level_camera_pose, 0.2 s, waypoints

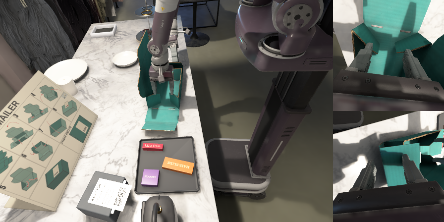R 1 578 909, 8 75 -66, -8 -65 -75, 58. L -62 577 670, 0 100 0, -99 0 13, 66. Base. Camera 663, -6 73 69, 100 8 0
R500645477508575434492435425058 L485644417500600500401500513066 B500500500

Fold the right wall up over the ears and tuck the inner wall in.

R500643472511583445491446416058 L485645418500600500401500513066
